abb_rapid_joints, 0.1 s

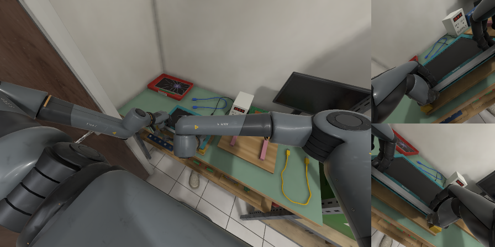R joints 87 13 -91 99 -138 89 -66, 417 133 67, 12 -1 -99, 99 -7 12, 9, tips 17 34 124, 25 59 125, 6 59 124, -13 41 58. L joints 19 109 -69 133 -15 -26 112, 431 312 68, 12 -3 -99, -99 9 -13, 9, tips 16 -34 123, 25 -59 124, 6 -59 124, -13 -42 57. Torso joints 705. Base. Camera 118 35 604, 56 28 -78, 46 -89 0
T_ROB_R: MoveAbsJ [87.5,13.5,-91.0,98.9,-137.9,89.1,-65.9], vmax, fine, tool0;
T_ROB_R: g_MoveTo 8.6;
T_ROB_R: Set_thumb [16.7,33.7,123.6];
T_ROB_R: Set_index [24.5,58.8,125.0];
T_ROB_R: Set_middle [5.6,59.0,124.4];
T_ROB_R: Set_ring [-13.3,40.6,58.0];
T_ROB_L: MoveAbsJ [18.6,108.5,-68.9,133.5,-15.0,-26.3,111.7], vmax, fine, tool0;
T_ROB_L: g_MoveTo 8.8;
T_ROB_L: Set_thumb [16.5,-34.1,123.0];
T_ROB_L: Set_index [24.6,-59.4,124.4];
T_ROB_L: Set_middle [5.6,-59.4,124.0];
T_ROB_L: Set_ring [-13.5,-42.0,56.7];
Set_torso [705.2];
Set_base [0.0,0.0,0.0];

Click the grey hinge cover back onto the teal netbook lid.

T_ROB_R: MoveAbsJ [87.3,13.9,-91.3,99.1,-138.2,88.7,-65.8], vmax, fine, tool0;
T_ROB_R: g_MoveTo 0.0;
T_ROB_R: Set_thumb [18.9,52.5,116.9];
T_ROB_R: Set_index [23.5,47.8,121.0];
T_ROB_R: Set_middle [5.6,50.8,120.6];
T_ROB_R: Set_ring [-13.3,41.3,57.6];
T_ROB_L: MoveAbsJ [18.7,107.6,-69.0,133.4,-14.3,-27.0,110.7], vmax, fine, tool0;
T_ROB_L: g_MoveTo 0.0;
T_ROB_L: Set_thumb [18.6,-50.3,117.3];
T_ROB_L: Set_index [23.6,-50.4,121.3];
T_ROB_L: Set_middle [5.6,-52.0,120.9];
T_ROB_L: Set_ring [-13.2,-41.2,57.2];
